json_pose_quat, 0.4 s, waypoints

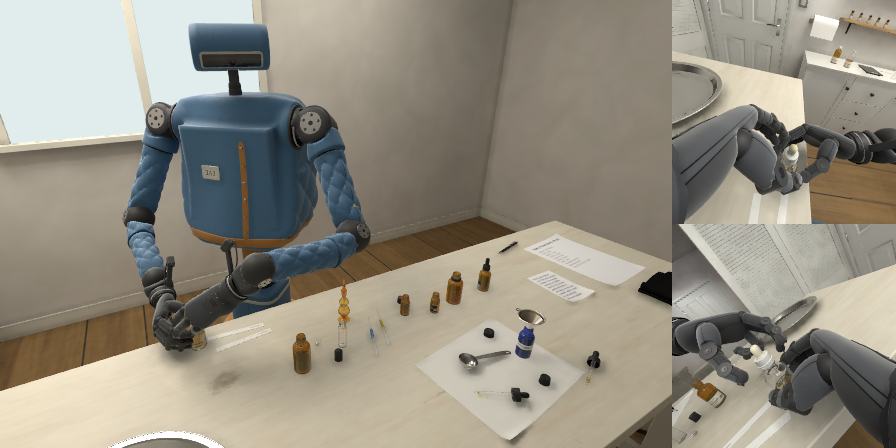R 457 79 948, 1 95 -30, 100 0 1, 31, tips 18 22 124, 26 69 125, 6 70 124, -14 67 121. L 462 91 995, -37 -60 -71, -91 40 13, 56, tips 17 -12 124, 27 -85 125, 6 -85 124, -13 -40 67. Camera 1040 618 1537, -87 -27 -40, -29 96 -1
{"right": {"position": [0.457, 0.079, 0.948], "rotation": [0.415, -0.570, -0.571, -0.421], "gripper": 0.031, "thumb": [0.018, 0.022, 0.124], "index": [0.026, 0.069, 0.125], "middle": [0.006, 0.070, 0.124], "ring": [-0.014, 0.067, 0.121]}, "left": {"position": [0.462, 0.091, 0.995], "rotation": [0.349, 0.528, -0.759, 0.155], "gripper": 0.056, "thumb": [0.017, -0.012, 0.124], "index": [0.027, -0.085, 0.125], "middle": [0.006, -0.085, 0.124], "ring": [-0.013, -0.040, 0.067]}}

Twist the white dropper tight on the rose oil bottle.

{"right": {"position": [0.457, 0.079, 0.945], "rotation": [0.415, -0.572, -0.570, -0.419], "gripper": 0.016, "thumb": [0.020, 0.052, 0.115], "index": [0.025, 0.053, 0.120], "middle": [0.006, 0.060, 0.121], "ring": [-0.014, 0.063, 0.119]}, "left": {"position": [0.461, 0.088, 0.996], "rotation": [0.236, 0.530, -0.808, 0.102], "gripper": 0.036, "thumb": [0.017, -0.022, 0.123], "index": [0.026, -0.075, 0.124], "middle": [0.006, -0.075, 0.123], "ring": [-0.013, -0.041, 0.066]}}
